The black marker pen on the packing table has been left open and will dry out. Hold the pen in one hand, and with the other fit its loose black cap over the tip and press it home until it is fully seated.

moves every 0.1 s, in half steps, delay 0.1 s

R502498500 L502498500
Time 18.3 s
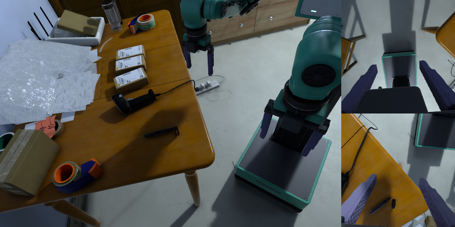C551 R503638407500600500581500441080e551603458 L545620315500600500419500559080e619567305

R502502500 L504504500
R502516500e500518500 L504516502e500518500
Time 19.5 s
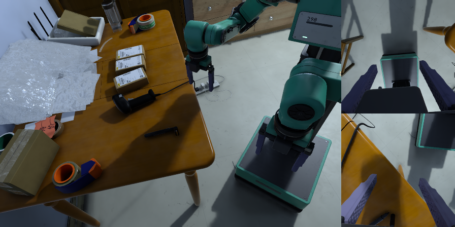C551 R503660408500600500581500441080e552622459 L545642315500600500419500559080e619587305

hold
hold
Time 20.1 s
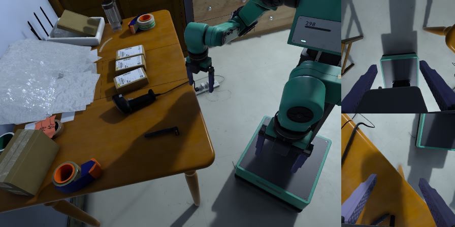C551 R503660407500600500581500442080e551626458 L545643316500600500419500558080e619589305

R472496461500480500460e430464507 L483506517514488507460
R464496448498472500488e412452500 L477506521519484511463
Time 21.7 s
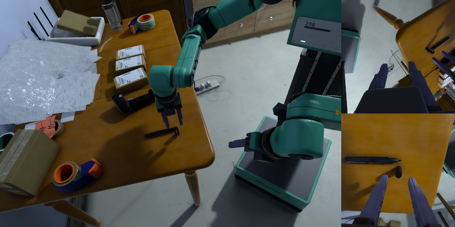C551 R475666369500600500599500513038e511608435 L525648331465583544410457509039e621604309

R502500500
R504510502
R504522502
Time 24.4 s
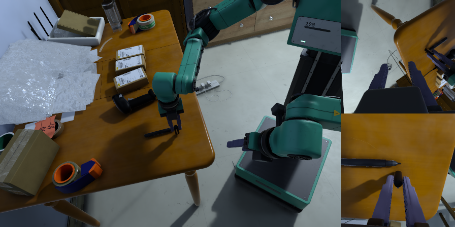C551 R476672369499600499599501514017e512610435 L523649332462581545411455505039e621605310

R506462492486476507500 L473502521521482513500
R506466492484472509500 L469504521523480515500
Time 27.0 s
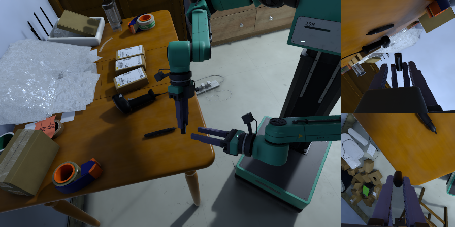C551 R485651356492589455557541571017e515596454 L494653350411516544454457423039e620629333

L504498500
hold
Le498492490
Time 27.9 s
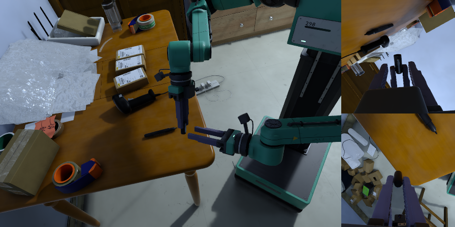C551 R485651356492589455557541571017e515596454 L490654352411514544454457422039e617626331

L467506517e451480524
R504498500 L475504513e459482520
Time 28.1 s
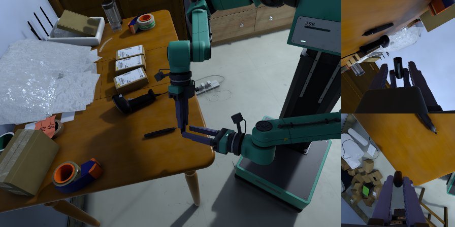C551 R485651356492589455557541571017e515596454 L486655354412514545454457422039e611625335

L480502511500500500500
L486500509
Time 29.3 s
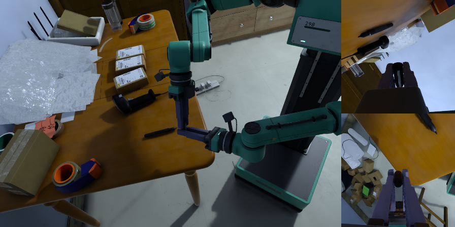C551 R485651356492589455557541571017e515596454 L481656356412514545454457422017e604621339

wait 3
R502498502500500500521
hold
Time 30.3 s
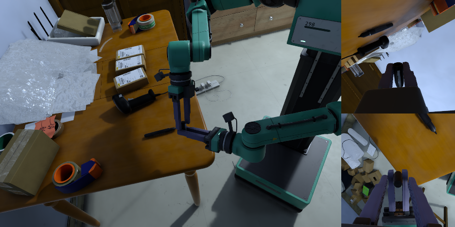C551 R485651356493589455557541571038e515596454 L482655356412514545454457422017e604621339

R495466530506490502500
R486472535512482503500 L504496504
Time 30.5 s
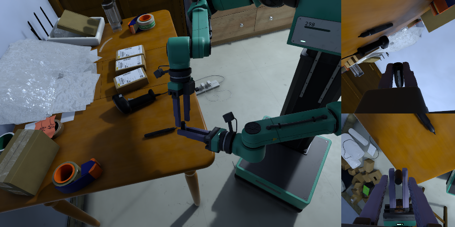C551 R485648358492589455556541572038e516598455 L482655356412514545454457422017e604621339

R475498527516474505500 L504496506494502502500
R469518519518470505500 L502496508490504504500
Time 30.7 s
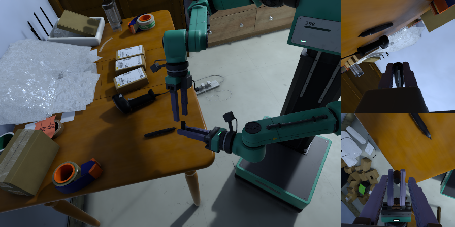C551 R483645362494590458551539577038e516597455 L482655356412514545454457422017e604621339

R471522513516474503500 L502494510488504507500
R477520515512480503500 L503492512486504507500
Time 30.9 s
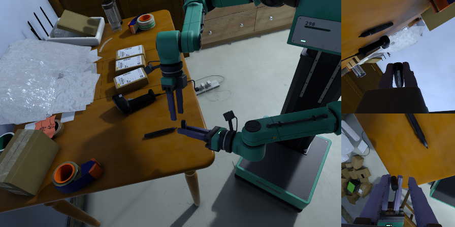C551 R480647364497593464541534585038e513591454 L482655357412514546454453425017e604621339

R477518517510482506500 L505492512484504509500
R473520517514478505500 L507490518478506511500
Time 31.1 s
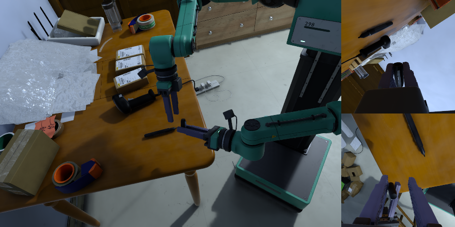C551 R477650365499595468534530589038e510583451 L481655358412514546454449428017e604621339

R469526515518472505500 L507490522473506513500
R469532513518468505500 L503490520471506513500
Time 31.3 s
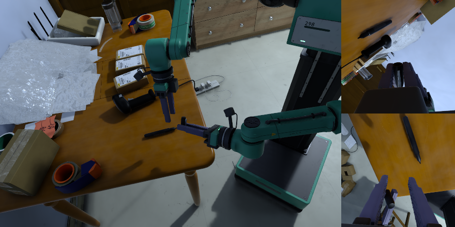C551 R473652368499596473526526593038e507569445 L482654360413514547454441433017e605622340

R467536515518468505500 L503490518474508511500
R469538515518468505500 L503492516480506509500
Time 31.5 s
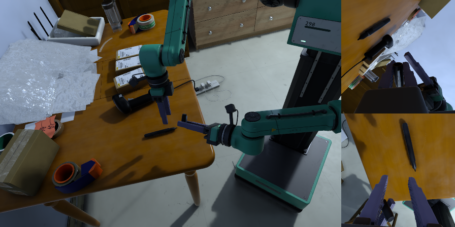C551 R470656369501598480514519597038e505564438 L482653362413515547456432441017e606622340

R473538515516468507500 L505494512486504507500
R479538513516470507500 L504494508
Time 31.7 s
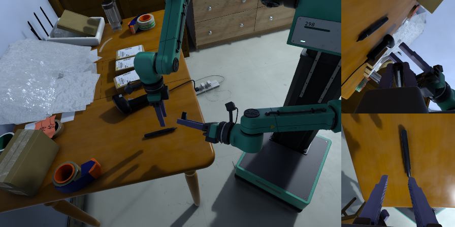C551 R466660370502599487502512599038e504564431 L482653364414516548457426448017e606622339

R484538511516474505500 L504496504498500502500
R492534506510482506500 L504496502
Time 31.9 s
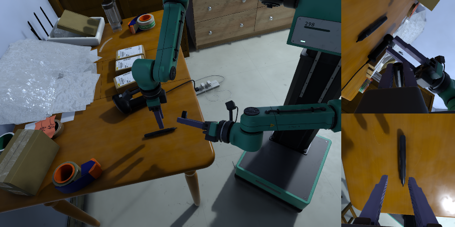C551 R463665372501600494490506599038e503565425 L482652364414516549458424450017e606623339

R498530504504490504500e499506468
R500518502502496502500
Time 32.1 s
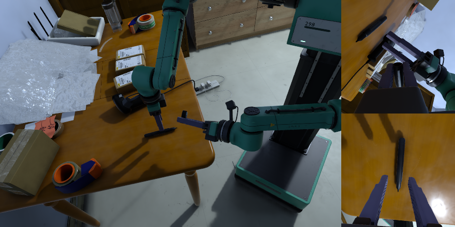C551 R462669372499600499482501598038e502566421 L482652364414516548458424451017e606623339

hold
hold
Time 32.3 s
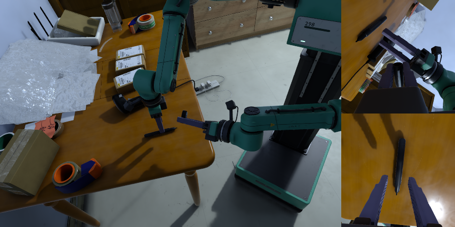C551 R461672373499600500481500598038e502567418 L482652364414516548458424451017e606623339

hold
hold
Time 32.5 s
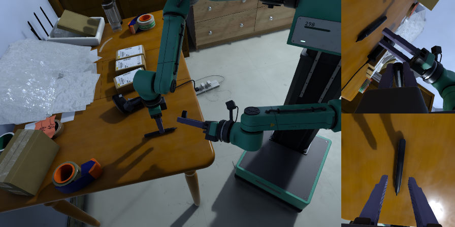C551 R461672373499600499481500598038e502567418 L482652365414516548458424451017e606623339

hold
R504496502
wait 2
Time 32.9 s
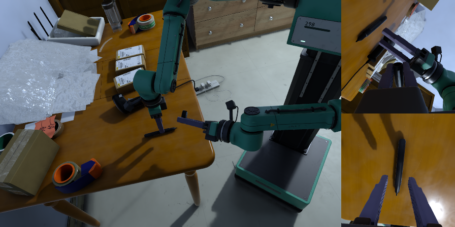C551 R461672373499600499481500598038e502566418 L482652364414516548458424450017e606623339

R502496500
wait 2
R504502502 L504502500
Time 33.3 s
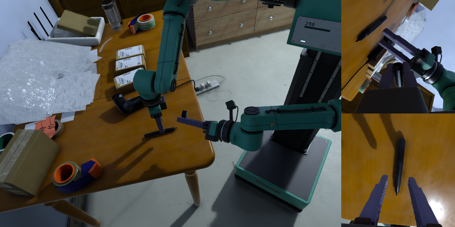C551 R461671373499600499481500598038e502566418 L482652365414516548458424451017e606623339

R504514502e500520498 L504514502e496512496
R502528500e500536498 L504528502e496530496
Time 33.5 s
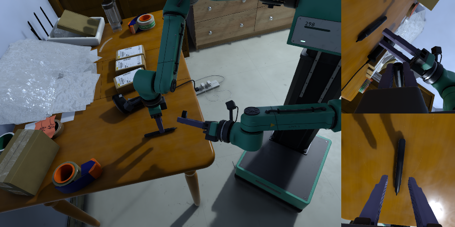C551 R462672373499600499481500598038e502567418 L482653364414516548458424451017e606623340

R502538500e500542498 L502536500e496538498
R502534500e500540498 L502532500e496536500
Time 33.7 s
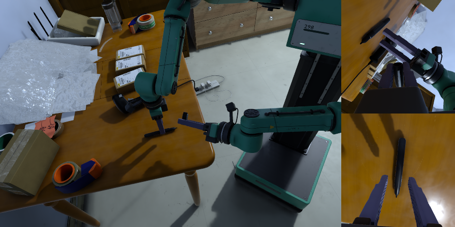C551 R462675373499600499481500598038e502570418 L482656365414516548458424450017e606626339

R504520502e500526500 L502520500e498526500
R504504502
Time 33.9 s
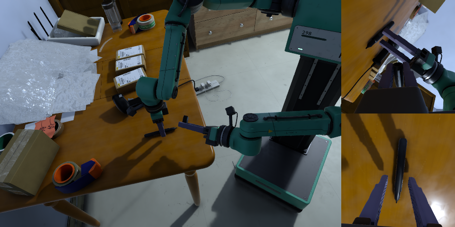C551 R461680372499600500481500598038e502574418 L482660365414516548458424450017e606630339

hold
hold
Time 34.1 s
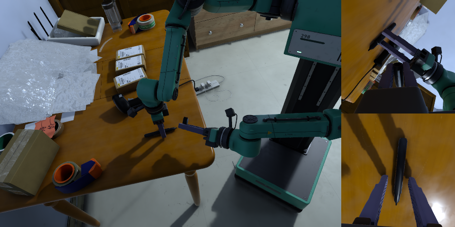C551 R461680373499600499481500598038e502575418 L482661364414516548458424451017e606632339

hold
hold
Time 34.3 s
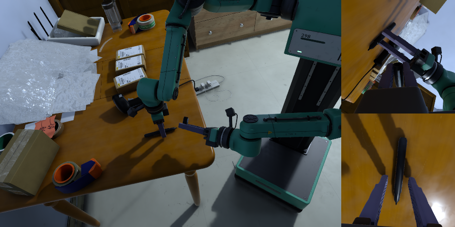C551 R462680373499600499481500598038e502575418 L482661364414516548458424451017e606632339

R502506502
R500512504500498500500
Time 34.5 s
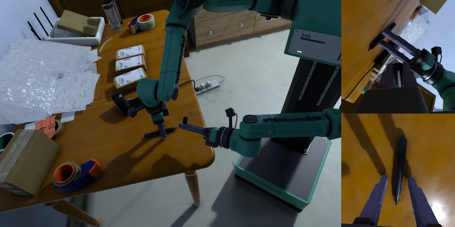C551 R461681373499600499481500598038e502575418 L482661364414516548458424450017e606632339

hold
hold
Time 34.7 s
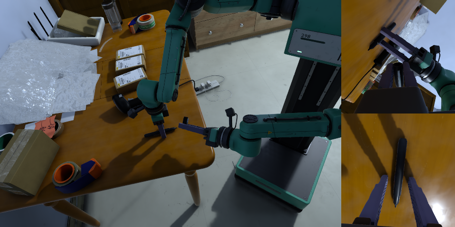C551 R461682373499600500480500598038e502576418 L482661364414516548458424450017e606632339

hold
R504498500500500502462
hold
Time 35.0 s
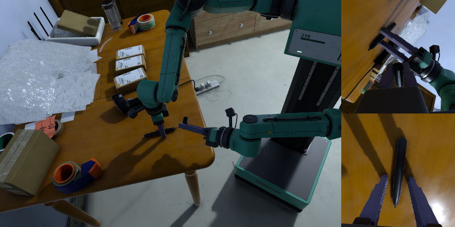C551 R461682373499600499480500598038e502577418 L482661364414516548458424451017e606632339

hold
hold
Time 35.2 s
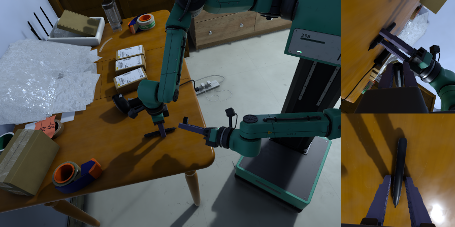C551 R461682373498600500480500598015e502576418 L482661364414516548458424451017e606632339

R502498502
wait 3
R502482500 L504496506496502502500
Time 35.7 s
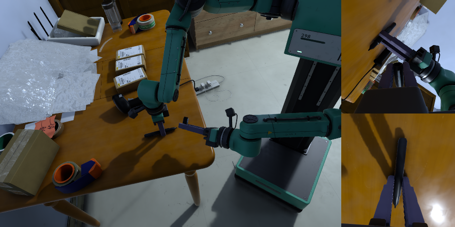C551 R461682373498600500480500598014e502576418 L482661364414516548458424450017e606632339

R504466500500498500500 L507494512490504504500
R508454498498490500500 L509494518482504507500
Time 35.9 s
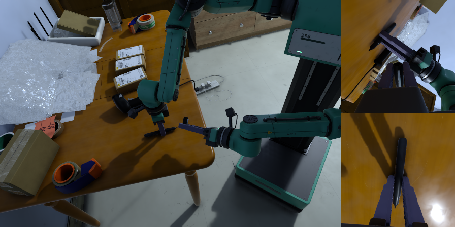C551 R461681373498600499480500598014e502576418 L482661365414516549459423452017e606632339

R510450494496480500500 L509492522476506511500
R512450491496472502500 L507492524473508513500
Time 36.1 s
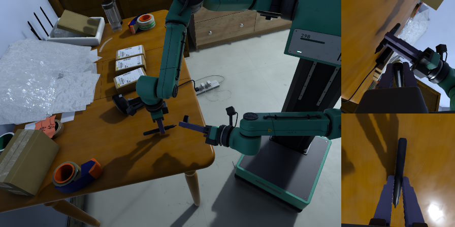C551 R462677372498600499477501597014e502574421 L483661367415517549460419457017e607632338

R514454489496466502500 L507492526471508513500
R515458485494464502500 L509492526469508515500
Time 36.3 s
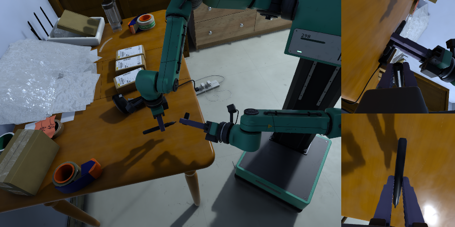C551 R463671371498600497467502594014e503572424 L483660369415517550463413467017e607632338

R517460483494464500500 L509492526469508515500
R521462481494464500500 L507490528469508515500
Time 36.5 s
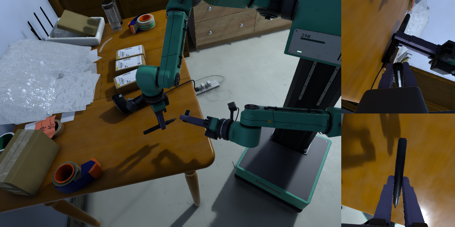C551 R464667370497600494454504589014e504571427 L484660372416519550467408479017e608632338

R523464479492464502500 L507490526469508515500
R525464477492464502500 L507490526469508513500e498494494
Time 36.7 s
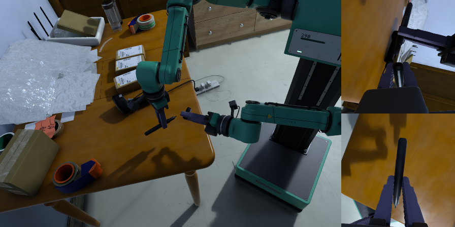C551 R466663368498600492442506581014e504570429 L484659375416520551472404491017e608632337

R527466477494464502500 L507490526469508513500
R525472477494468500500 L505488526473508513500
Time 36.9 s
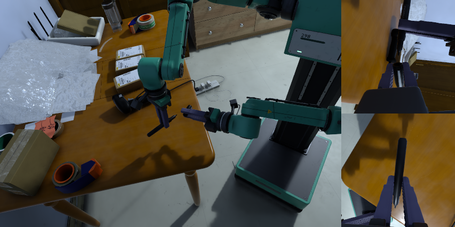C551 R468659365498599488432507573014e505570431 L485658377417521551477403503017e608632337

R523476479494472500500 L503488522477506513500
R519480483496478500500 L494488508484504509500
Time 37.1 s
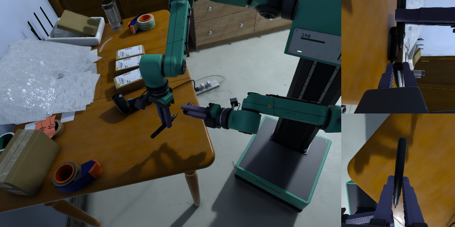C551 R471656362499599486423508563014e505570432 L485657380417523551482403514017e608632337

R515484487498486500500 L488488495492502504500
R510492494498494500500
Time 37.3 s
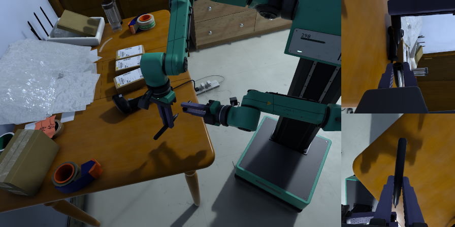C551 R472654360500599485418509556014e505569432 L484656381417523551486403521017e607632338

R506496498 L500496496
hold
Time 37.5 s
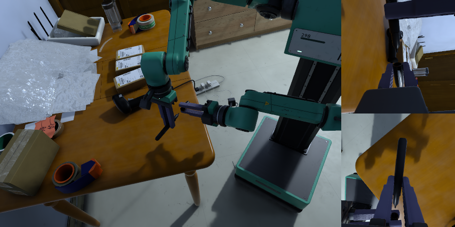C551 R473653359501599484416509554014e505569432 L483655380417523551487403522017e606630337

hold
L498494492
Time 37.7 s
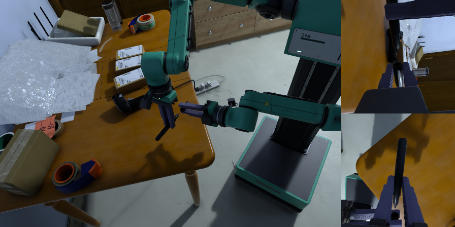C551 R473653359501599484416510554014e505569432 L483655380417523551487403522017e606630337

L491492482
L489492476498502498500
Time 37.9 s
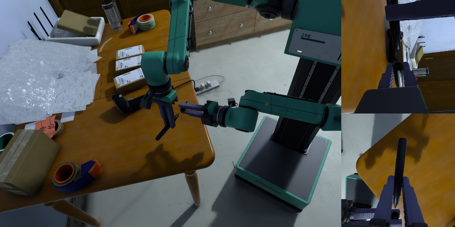C551 R473653359501599484416510554014e505569432 L482655379417523551487403522017e605629337

L489494476
L489494476
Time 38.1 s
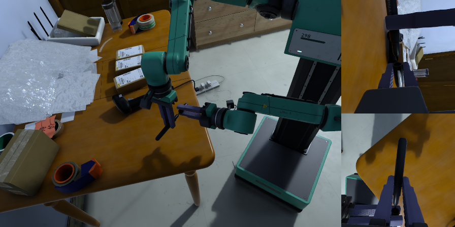C551 R473653359501599484416510554014e505569432 L481654377417524551486404523017e603627335

L489492476
L489494476
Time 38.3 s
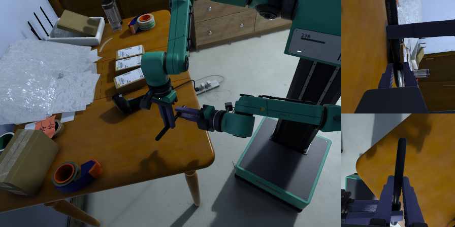C551 R473653359501599484416510554014e505569432 L479654374418524551486404523017e602625335

L489494478
L491494482
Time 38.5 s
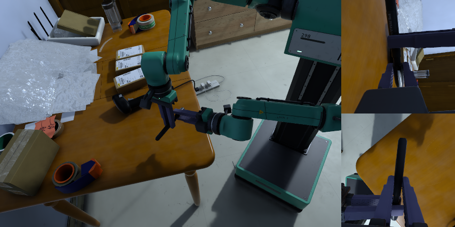C551 R473653359501599484416510554014e505569432 L477654371418524551486404523017e600624336

L493494486
L495496486e486486503
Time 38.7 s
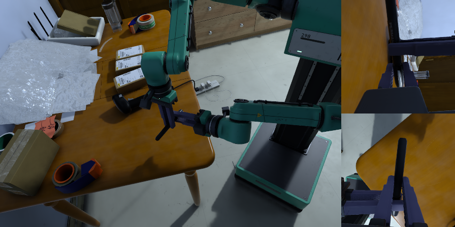C551 R473653359501599484416510554014e505569432 L476653370418524552486404523017e599623337

R506500504502498500500 L495496484e486484501
L495496486
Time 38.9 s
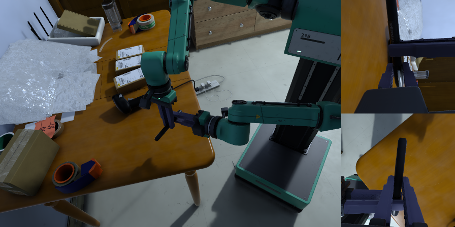C551 R473653359500598483416509554014e505569432 L475653369418524552486404523017e598622337

hold
hold
